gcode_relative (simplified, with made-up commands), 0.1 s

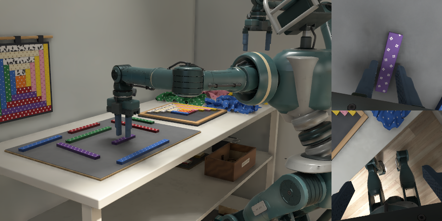R 349 -47 312, 0 0 -100, 0 -100 0, 110. L 244 609 37, 1 0 -100, -86 -52 -1, 30. Base. Camera -986 1066 419, 87 -44 -22, -45 -89 1

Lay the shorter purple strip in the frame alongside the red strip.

T2 G91 G1 X0.5 Y-0.2 Z-2.4
